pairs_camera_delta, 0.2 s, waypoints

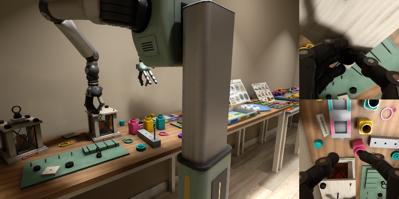R -38 -111 1161, 2 98 18, 61 13 -78, 29, tips 0 -24 145, 23 102 129, 0 23 146, -23 101 131. L -319 64 990, 2 98 19, 96 3 -26, 19, tips 0 17 144, 23 -10 145, 0 -19 147, -23 -11 145. Base. Camera 426, -2 -98 -18

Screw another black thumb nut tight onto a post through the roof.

R: position x=+0 y=+0 z=+0 grip=+1 thumb thumb_x=+0 thumb_y=-1 thumb_z=+0 index index_x=+0 index_y=-1 index_z=+0 middle middle_x=+0 middle_y=+0 middle_z=+0 ring ring_x=+0 ring_y=+3 ring_z=-3 | L: position x=+0 y=+3 z=-2 rotation rx=-0.2 ry=-0.2 rz=+0.0 grip=+1 thumb thumb_x=+0 thumb_y=+1 thumb_z=-1 index index_x=+0 index_y=-1 index_z=+0 middle middle_x=+0 middle_y=+0 middle_z=+0 ring ring_x=+0 ring_y=-1 ring_z=+0 | base forward=+0 left=+0 turn_left=+0.0
